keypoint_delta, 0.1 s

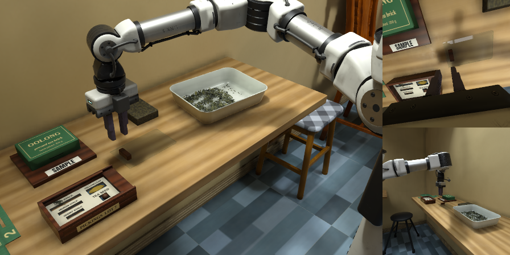R -182 495 703, 0 100 -1, 73 1 68, 24. Base. Camera 1375, 0 57 82, 100 1 0

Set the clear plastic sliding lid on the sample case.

R502518522500500501500500501 B500500500
